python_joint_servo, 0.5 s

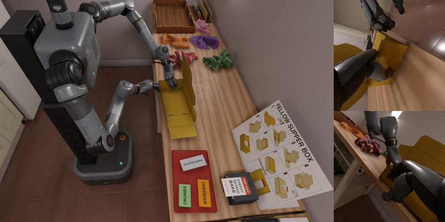R joints 19 36 -80 115 -40 -54 80, 395 76 871, 39 23 -89, 77 45 45, 47, tips 17 15 124, 26 78 125, 6 79 125, -16 80 122. L joints 58 70 -99 98 -12 12 35, 544 154 852, 50 -8 -86, 9 100 -4, 7, tips 16 -46 123, 26 -71 125, 6 -69 123, -14 -66 121. Torso joints 709. Base. Camera 368 -780 1743, 10 62 -78, 99 -8 6
right.servo_j([0.323, 0.629, -1.401, 2.012, -0.690, -0.938, 1.400])
right.gripper.move(0.047)
right.move_thumb(0.017, 0.015, 0.124)
right.move_index(0.026, 0.078, 0.125)
right.move_middle(0.006, 0.079, 0.125)
right.move_ring(-0.016, 0.080, 0.122)
left.servo_j([1.008, 1.223, -1.730, 1.713, -0.211, 0.211, 0.609])
left.gripper.move(0.007)
left.move_thumb(0.016, -0.046, 0.123)
left.move_index(0.026, -0.071, 0.125)
left.move_middle(0.006, -0.069, 0.123)
left.move_ring(-0.014, -0.066, 0.121)
torso.move(0.709)
base.move(0.000, 0.000, 0.000)

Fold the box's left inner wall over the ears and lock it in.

right.servo_j([0.309, 0.627, -1.410, 2.022, -0.705, -0.949, 1.397])
right.move_index(0.027, 0.078, 0.125)
right.move_ring(-0.016, 0.084, 0.122)
left.servo_j([0.982, 1.225, -1.707, 1.715, -0.210, 0.210, 0.592])
left.gripper.move(0.000)
left.move_thumb(0.018, -0.056, 0.120)
left.move_index(0.026, -0.066, 0.123)
left.move_middle(0.006, -0.069, 0.124)
left.move_ring(-0.014, -0.065, 0.121)
